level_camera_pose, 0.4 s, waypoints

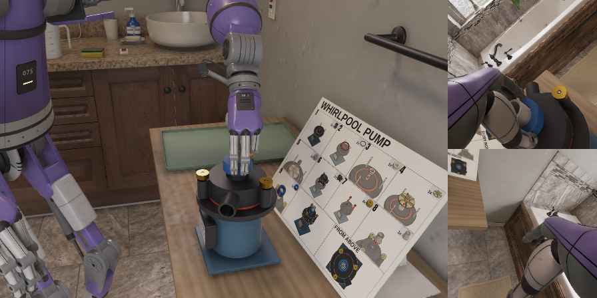R -286 374 401, 0 100 0, 89 0 -45, 96, tips 15 -12 123, 21 106 124, 4 106 125, -13 107 122. L 30 378 692, 0 100 0, -6 0 100, 53, tips 15 -12 124, 24 -79 126, 7 -80 125, -10 -43 56. Base. Camera 596, 0 45 89, 100 -1 0
R428593350500600500589500455096t500500500i500500500m500500500r500500500 L507594423500600500494500600053t500500500i500500500m500500500r500500500 B500500500

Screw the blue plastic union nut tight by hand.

R428594350 L508594423500600500510500600053t500501500i500499500m500499500
